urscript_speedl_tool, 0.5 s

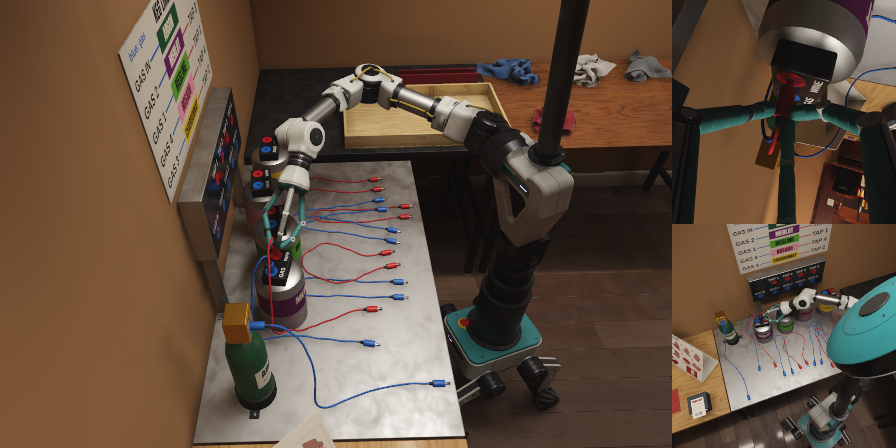R -170 921 859, -26 56 -78, 90 -15 -41, 11, tips 0 -16 199, 8 8 198, -5 7 197. Base. Camera 1181, -2 70 71, 100 2 0

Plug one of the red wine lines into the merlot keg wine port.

speedl(in_tool([0.001, -0.001, 0.000, 0.00, 0.00, 0.00]), a=5)
rq_move(245)
set_thumb([-0.002, 0.013, -0.008])
set_index([-0.012, -0.008, -0.008])
set_middle([0.015, -0.010, -0.008])
set_base([0.000, 0.000, 0.000])
